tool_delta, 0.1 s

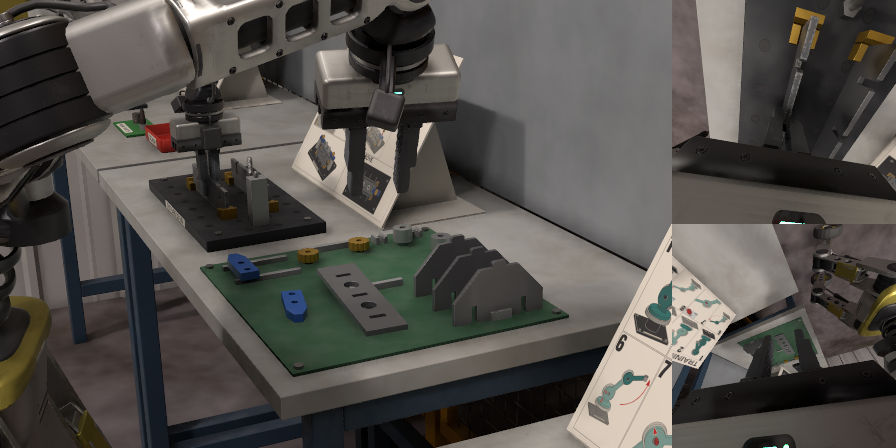R 27 267 925, -7 92 40, -99 -1 -16, 30. L -236 529 1810, 0 100 0, 93 0 38, 6. Base. Camera 1395, -1 32 95, 100 4 0

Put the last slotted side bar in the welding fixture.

R500500500 L500500501500500500524 B500500500
